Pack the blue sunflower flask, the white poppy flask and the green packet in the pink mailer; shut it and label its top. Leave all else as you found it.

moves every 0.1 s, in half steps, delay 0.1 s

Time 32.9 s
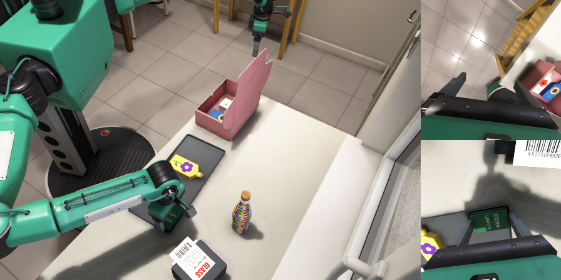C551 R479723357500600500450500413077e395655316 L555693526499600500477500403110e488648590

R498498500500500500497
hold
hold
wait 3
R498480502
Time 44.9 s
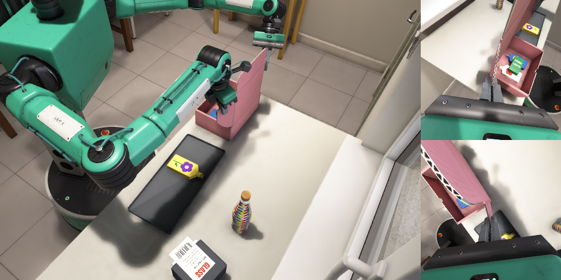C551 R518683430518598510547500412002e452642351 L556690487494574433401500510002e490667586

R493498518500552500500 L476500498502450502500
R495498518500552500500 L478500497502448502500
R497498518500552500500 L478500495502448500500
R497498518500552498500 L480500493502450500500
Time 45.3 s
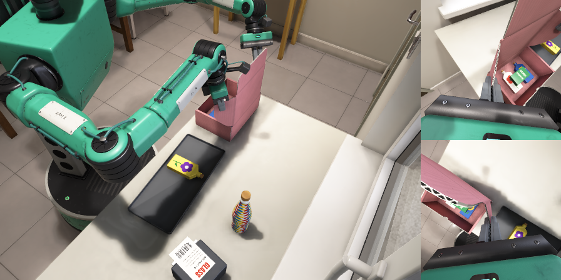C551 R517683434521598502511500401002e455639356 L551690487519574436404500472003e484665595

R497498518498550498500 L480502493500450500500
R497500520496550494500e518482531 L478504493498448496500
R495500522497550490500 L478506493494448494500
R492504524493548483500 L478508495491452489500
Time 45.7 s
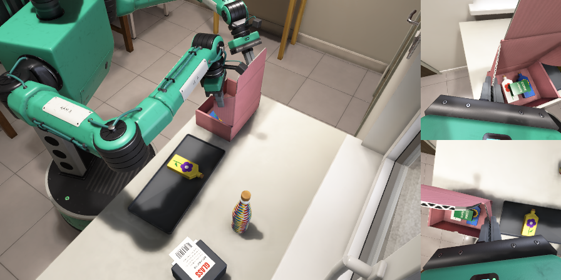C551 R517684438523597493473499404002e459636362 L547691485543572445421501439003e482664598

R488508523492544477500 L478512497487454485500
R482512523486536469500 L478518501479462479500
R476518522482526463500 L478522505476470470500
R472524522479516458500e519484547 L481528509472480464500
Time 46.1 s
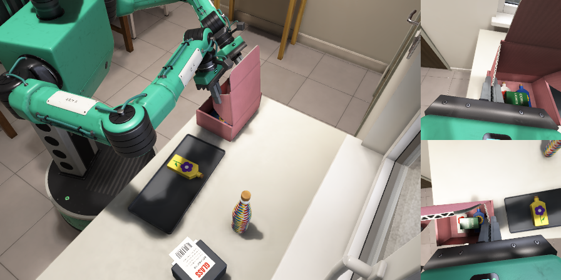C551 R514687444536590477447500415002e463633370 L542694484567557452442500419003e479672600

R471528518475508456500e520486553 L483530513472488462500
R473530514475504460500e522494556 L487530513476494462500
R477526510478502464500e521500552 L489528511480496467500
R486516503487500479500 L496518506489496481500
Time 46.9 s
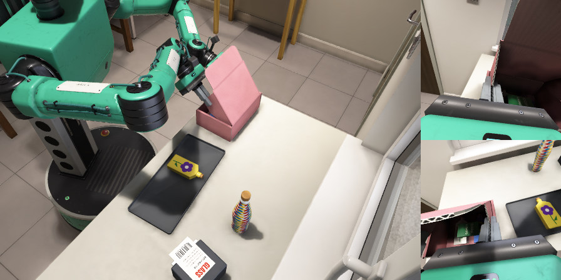C551 R508695448562566458443502418002e468631382 L537701486582519446446498416003e468689606

hold
R496496498500500498540
R496496498500500498540
R498498498500500498540
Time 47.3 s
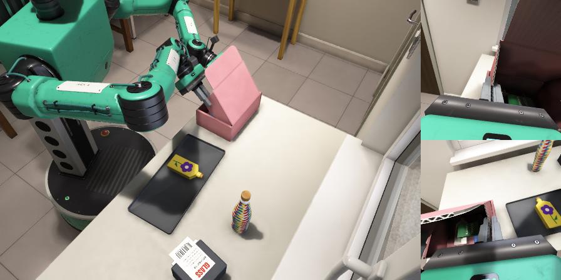C551 R508694448562566458443502418016e468631382 L537701487582519446446498416003e467689606

R500500498500500500540
R498500498500500500528
hold
R496496500
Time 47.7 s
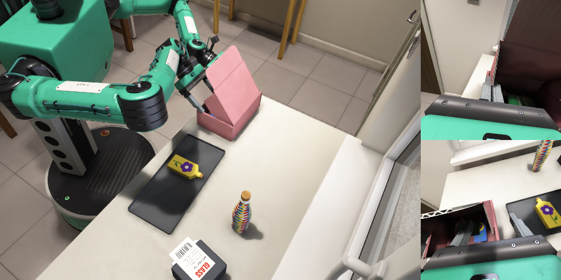C551 R508694448563566458443503418082e468631382 L537701487582519447446498416002e468689606

R485484509e499476518
R471470514498500502500e494450524
R454462505498492506500e484448501
R441462488499482512500e474462464
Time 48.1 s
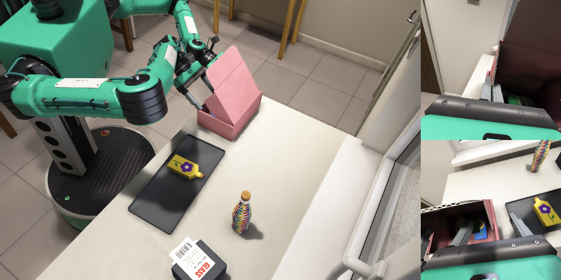C551 R505691450563566458443502418082e467626385 L537701487583519447446498416002e468689605

R437470454499474516500e459474423
R441476426497470518500e441478394
R465470427495468522500e433484389 L500500498
R496458446494464524500e432488403
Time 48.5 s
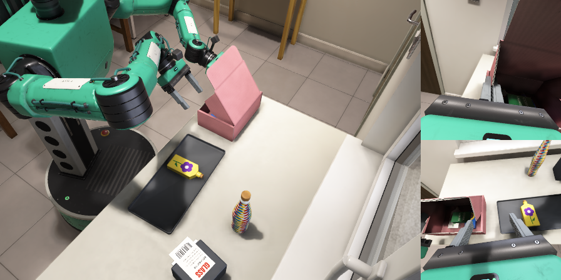C551 R492684440562572469461494408082e455618365 L537701487583519447447498415002e468689605

R525446464494460528500e437486420
R540438473494456528500
R547436481496456528500
R549442487494456528500
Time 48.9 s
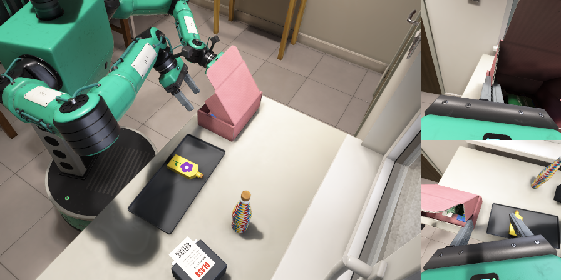C551 R496674433555581482488486402082e445616353 L537701487583519447447498415002e468689605

R550450501494454528500
R551462517494454528500
R550476535494456528500
R551486550494456526500
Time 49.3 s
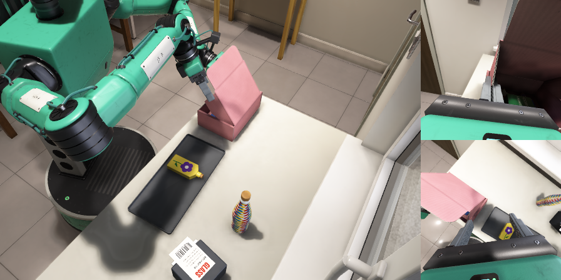C551 R509663434538592496529484406082e447616355 L537701487583519447447498415002e468689605

R550496564494454526500
R549502569492454526500e562510588
R551504574494456526500e561510600
R549504573494456526500
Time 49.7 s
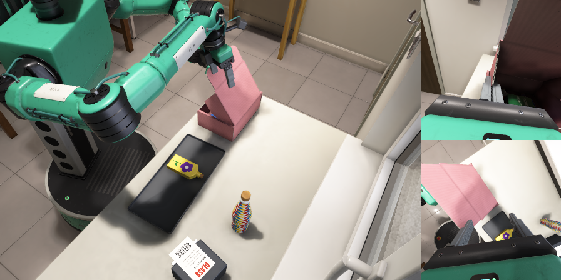C551 R519662446522598501557488419082e456618367 L537701487583519447447498415002e468689605

R539510569494456526500
R528516564494460524500
R503528550497476514500
R482538535
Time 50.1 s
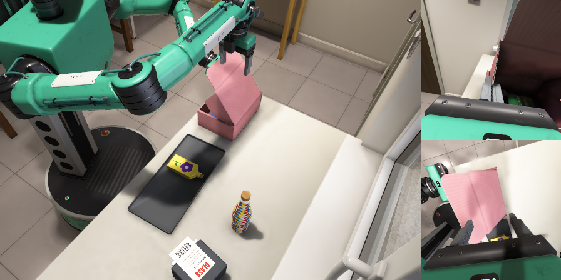C551 R528665463500600500583500444082e468624392 L537701487583519447447498416002e468689605

R473542520e504514498
R475544514
R479550513504500506500
R481554509509500513500
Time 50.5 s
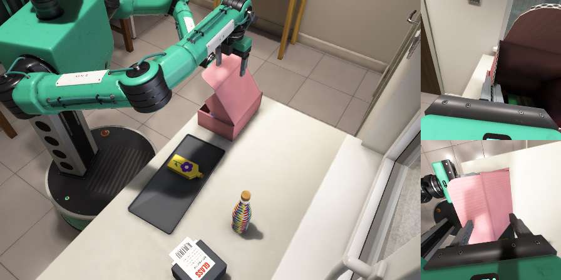C551 R523673467499600500583501445082e469626392 L537701487583518447447498415002e467690605

R488554503515500519500
R494552498516500523500
R503550492516500525500
R509548489516500523500e510552505
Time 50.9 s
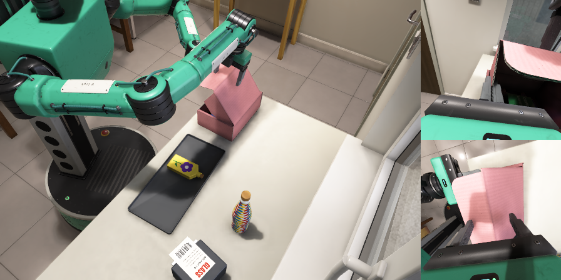C551 R522684468483598511582520446082e472639391 L537702487583519447447498416002e467690605

R515542485514500523500e507548511
R517534483515502521500e509540517
R513532487509502515500e505534512
hold
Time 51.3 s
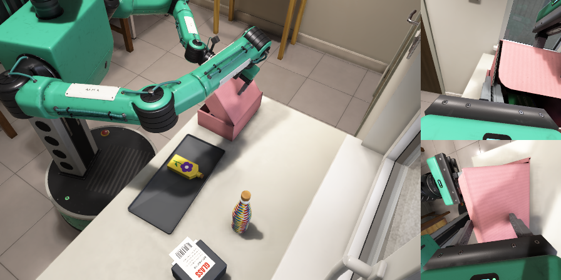C551 R525690466468592522577539449083e473645393 L537702487583520447447498415003e468690605

hold
hold
L500494498500500498510
hold
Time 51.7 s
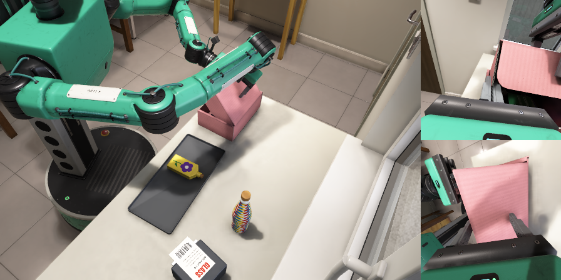C551 R526690466467592522576540449082e473646393 L537702487583520447447498415003e468689605

hold
R498514496
L496502502
L479496511
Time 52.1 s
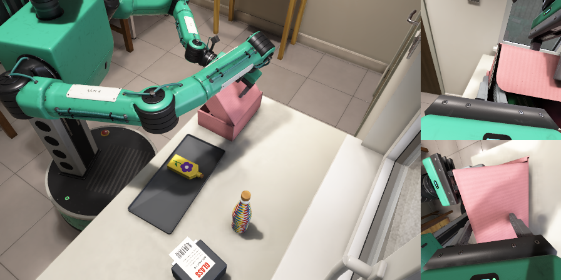C551 R526691466468592522577539449083e473646393 L537701487583519447447498415012e468689605

L462492522500500502500
L450488531500502504500e470472536
L451488539502504506500e465456546
L486490559507512515500
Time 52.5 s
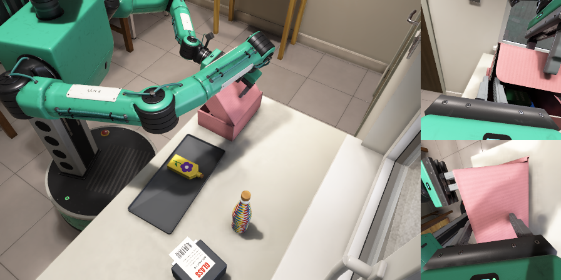C551 R526691466468592522577539449083e473645393 L529699492582521447446497416012e461684613

L525492572510520525500
L548496555510522529500
L555502524510520527500
L560506502510518527500
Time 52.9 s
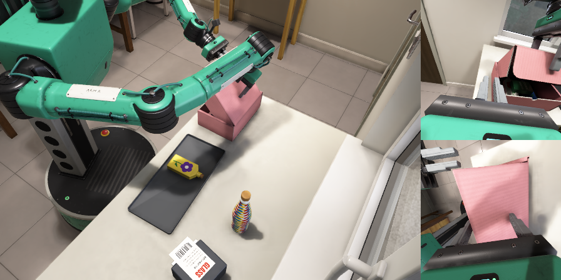C551 R526691466468592522577539449083e473646393 L534699504569538439436493423012e457668620

L562512478510520529500
L565520456510522529500
L570524441512524533500e591488426
L577528431514528537500e601508403
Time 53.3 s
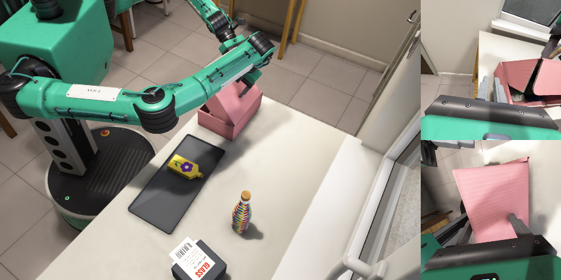C551 R526691466468592522577539449082e473646393 L547702501553552434429486431012e467663614

L577528423515532539500
L574528421515532541500
L558526420513530541500
L527528420513530541500
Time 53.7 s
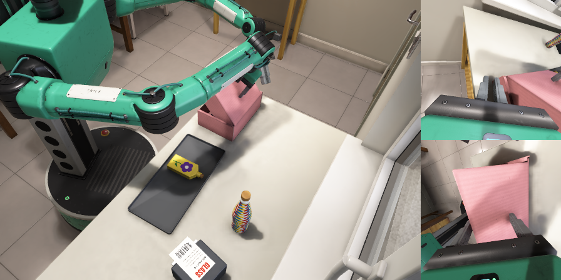C551 R526691466468592522577539449082e473645393 L564708485521571432421471446012e488665590

L491528419515530539500
L458526417515530539500e541498368
L437524424516528537500
L432520439514526533500
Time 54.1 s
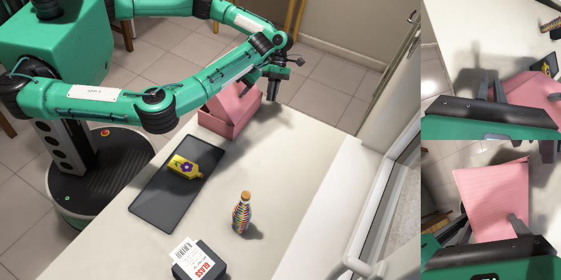C551 R526691466468592522577539449082e473645393 L564714468483578439422452460012e501666560

R496516498500500500500 L440516462510518525500
R492522499496500494500 L455510487505508512500
R490526501493500489500 L470504504
R490528503491500487500 L485500507
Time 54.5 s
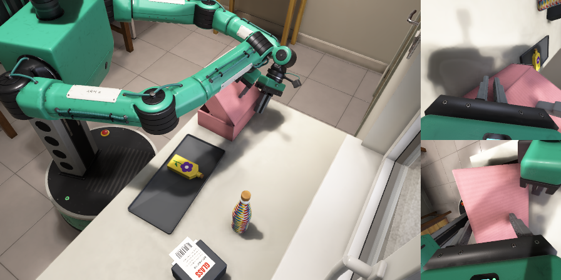C551 R525692466470593520578536449082e473645392 L551717459461577449427441466012e503668548

R492528501489502485500
R490524501489502483500
R492524501489502483500
R492524499487502483500
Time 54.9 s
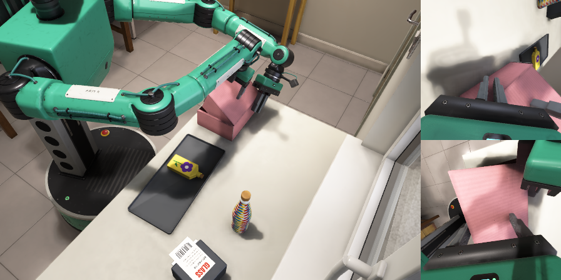C551 R523696468483598511582520446083e472643390 L550717460461577449427440466012e502668550

R492524499487500481500
R494524500489500483500e498488500
R494524500489500483500
R496524500489500483500
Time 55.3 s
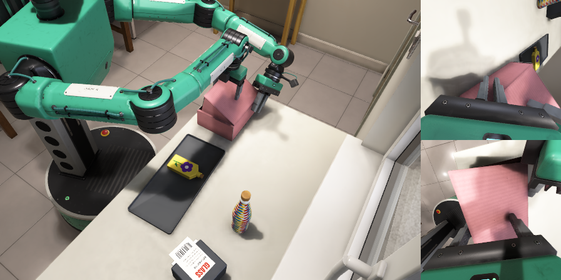C551 R522700469497600502583504445083e472639390 L550717460461577449427440466012e502668550

R496524498489500483500
R496524498489500483500
R498520498491500487500
R498512496496500494500
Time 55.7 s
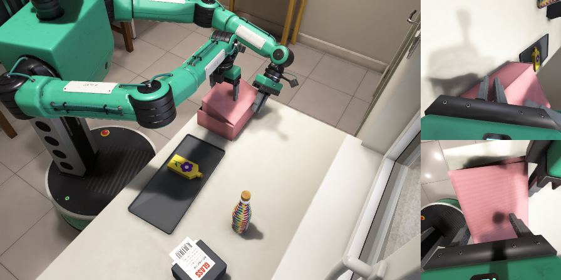C551 R521704469509599494583489445083e471637391 L550717460461577449427440466012e502668550

hold
R500504496
hold
R496504498506500506526
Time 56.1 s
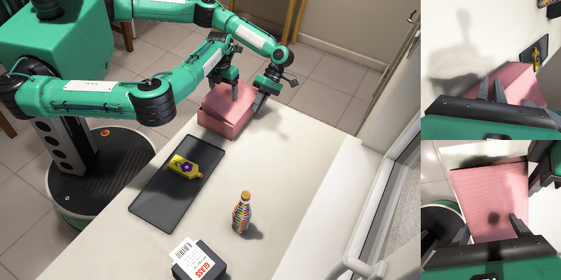C551 R521705469512599492583485445083e472637392 L550717460461577449427440466012e502668550

R488506505511500517500
R481502509515502521500
R481486509511500515500
R473478514505500508500
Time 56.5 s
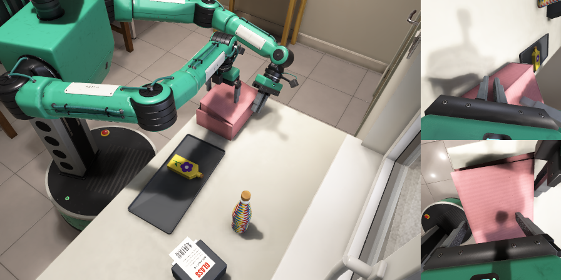C551 R518704471501600499583499445109e472640390 L550718460461577449427440466012e502668551

R456474527e499484508
R448480533
R454496529
R469512518
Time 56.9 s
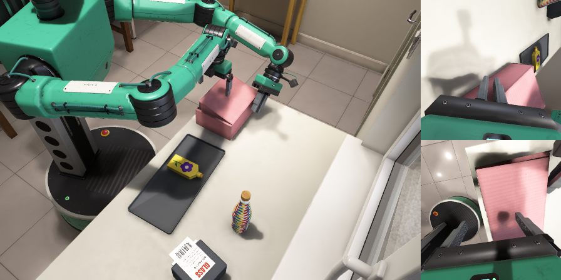C551 R509701477500600500583500445109e472637392 L550718460461577449427441466012e502668551

R481524509
R488532505
R488536503
R490528503
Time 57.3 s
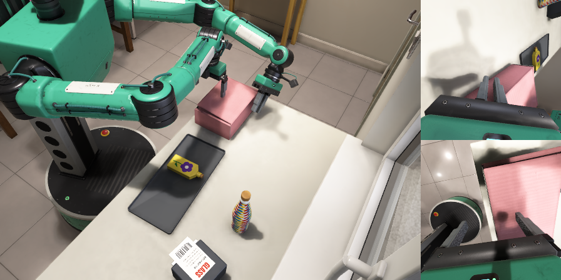C551 R507706479500600500583500444110e472639393 L550718460461577449427441466012e502668551

R494514502
R496496502
R496478502
R498462502e498482502
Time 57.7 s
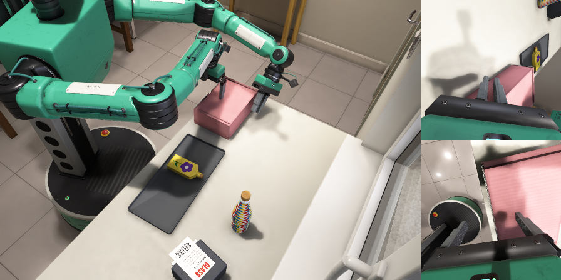C551 R506707479500600500583500445109e472641393 L550718460461577449427441466012e502668551

R498454502e496476500
R498462502
hold
hold
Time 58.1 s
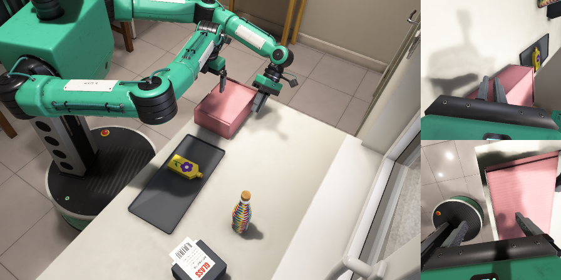C551 R506700480500600500583500445109e472637393 L550718460461577449427441466012e502668551

hold
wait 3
R496498498
hold
hold
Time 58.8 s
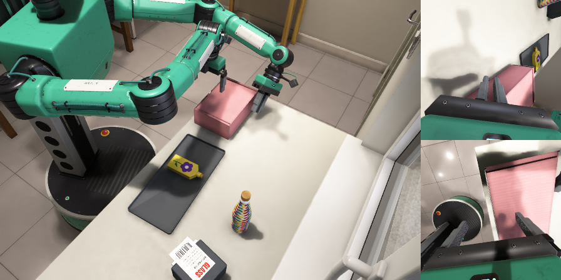C551 R506700480500600500583500445109e472636393 L550718460461577449427441466012e502668551

hold
R495484478496500496460
R491470451493502489460
R485462419489504485460
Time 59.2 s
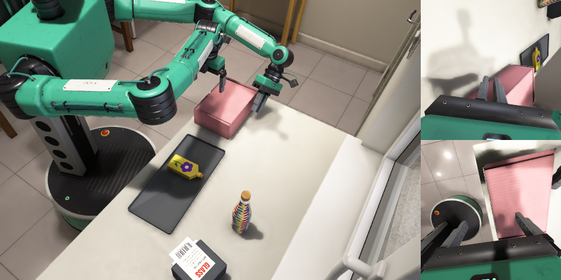C551 R505697475503600497583496444109e470634389 L550718460461577449427440466012e502668551

R479464396485504481500e463456421
R476478380483504481500e456460413
R474494376483504481460e452472411
R474506374483504481466e450482412
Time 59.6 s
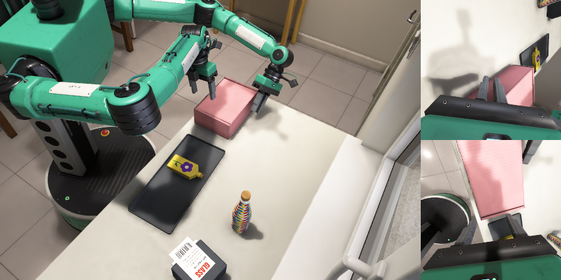C551 R501693451518597486579478443059e461625371 L550718460461577449427441466012e502668551

R474510374481504481500e448490416
R474512374481504481500e443496418
R474510374483504479500e435496417
R472508374483504479500e431500421
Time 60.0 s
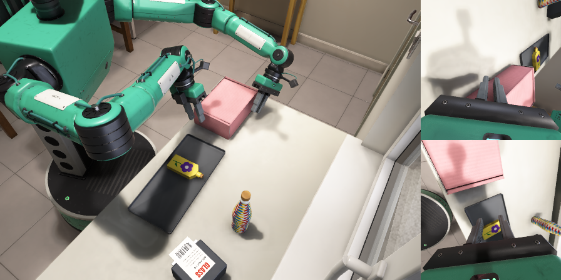C551 R497695427530592475574461445036e452624357 L550718460461577449427441466012e502668551

R472508374481504481500e427506423
R474510376481504481500e423514423
R474510376483504481500e417520426 L498498500
R472508376483504479500e410522432
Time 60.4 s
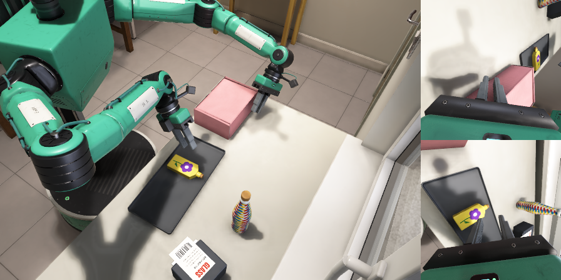C551 R491697400543583463565444449036e436625340 L550718460461577449427441466012e502668551

R472508376481504479500
R472508376481504481500
R474510378483504481500
R476514378483504479500e381572446
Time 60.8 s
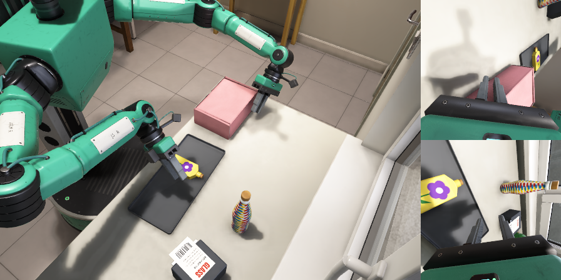C551 R485700370554568451552427456036e407634322 L550718459461577449427441466012e502668551

R478518380483504479500e379588456
R480520382483504479500
R483522391483504481500
R488520415485502485500
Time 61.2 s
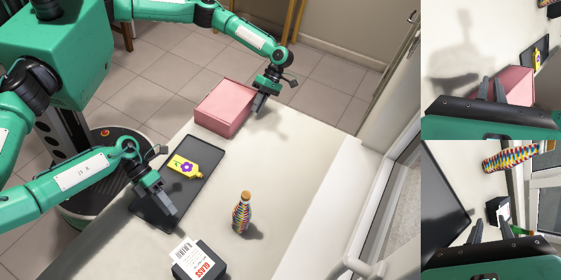C551 R482704347561555443540417463036e387647315 L550718459461577449427441466012e502668551

R492514441489502489500
R496506470
hold
hold
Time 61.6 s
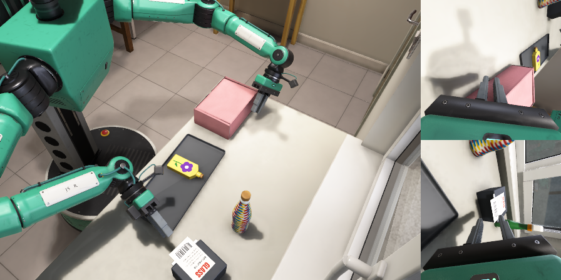C551 R481707336564547439535412468036e376652314 L550718459461577449427441466012e502668551

hold
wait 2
R502496504
hold
R500496504
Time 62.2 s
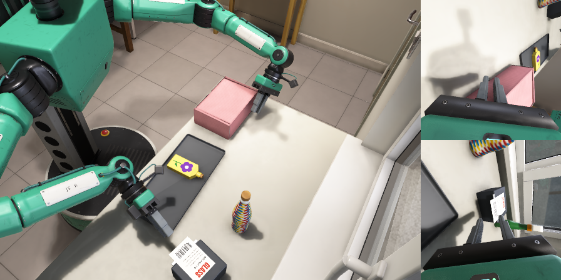C551 R481707336564548439535412468036e376652314 L550718459461577449427441466012e502668551

hold
R498498502500500498500
R500498500
R509504491
R519508481
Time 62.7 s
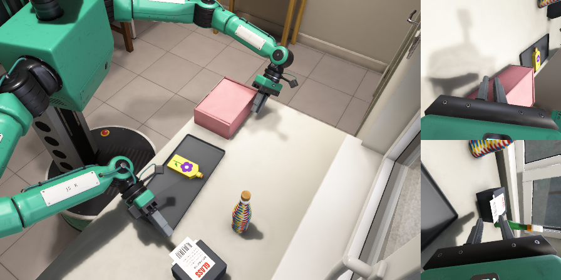C551 R481707336564547439534412467036e376652314 L550718459461577449427441466012e502668551

R524510478
R524508478
R521504479
R519500481
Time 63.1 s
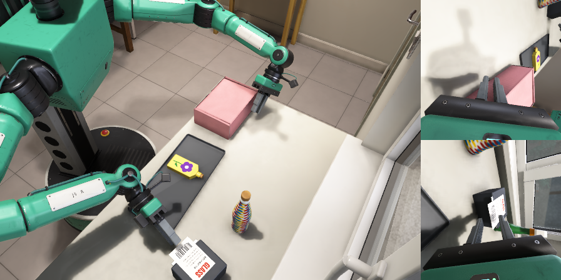C551 R487709330564547439534412467036e379652314 L550718459461577449427441466012e502668551

R513498489
hold
hold
R498496502
hold
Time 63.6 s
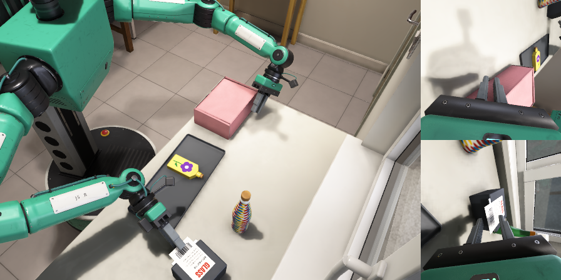C551 R489709328564547440534412467036e380652314 L550718459461577449427441466012e502668551

hold
R500496502500500500464
hold
hold
R498498502
